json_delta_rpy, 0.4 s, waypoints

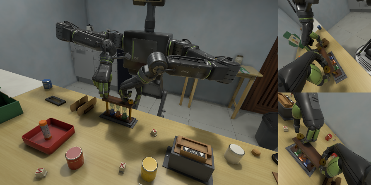R 423 -64 136, -1 -1 -100, 97 25 -1, 25, tips 16 27 124, 24 67 125, 6 67 125, -10 42 56, -22 42 51. L 427 69 137, -1 0 -100, 2 100 0, 30, tips 15 -24 124, 24 -69 125, 6 -69 125, -9 -40 62, -21 -38 57. Base. Camera 912 278 466, -83 -29 -48, -37 93 7

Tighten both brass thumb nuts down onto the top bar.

{"right": {"position": {"x": -1.0, "y": -0.3, "z": 0.2}, "rotation": {"roll": 0.7, "pitch": 0.1, "yaw": 39.4}, "grip": 0.29, "thumb": {"thumb_x": 0.0, "thumb_y": -1.0, "thumb_z": 0.0}, "index": {"index_x": 0.0, "index_y": 0.3, "index_z": 0.0}, "middle": {"middle_x": 0.0, "middle_y": 1.0, "middle_z": 0.0}, "ring": {"ring_x": 0.0, "ring_y": -1.0, "ring_z": 6.8}, "little": {"little_x": 0.7, "little_y": -3.0, "little_z": 5.7}}, "left": {"position": {"x": -0.6, "y": -0.2, "z": -0.9}, "rotation": {"roll": 0.2, "pitch": 0.1, "yaw": 38.4}, "thumb": {"thumb_x": -0.1, "thumb_y": -0.3, "thumb_z": 0.0}, "index": {"index_x": 0.1, "index_y": -0.1, "index_z": -0.1}, "middle": {"middle_x": 0.1, "middle_y": 0.5, "middle_z": 0.1}, "ring": {"ring_x": 0.0, "ring_y": 0.0, "ring_z": 2.6}, "little": {"little_x": 0.3, "little_y": -0.9, "little_z": 2.5}}, "base": {"forward": -0.1, "left": -0.1, "turn_left": 0.0}}
